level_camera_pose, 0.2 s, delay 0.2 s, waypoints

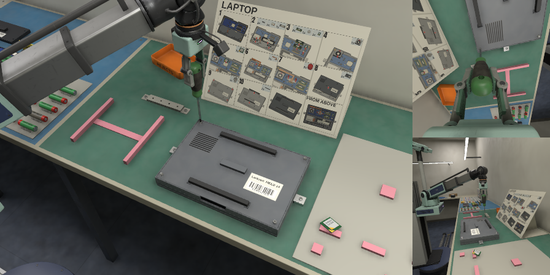R -64 618 772, 0 100 0, -63 0 -78, 31. Base. Camera 820, -4 74 67, 100 6 0
R484655443500600500437500422031 B500500500

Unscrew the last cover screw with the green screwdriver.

R484654443500600500472500404022 B500499500
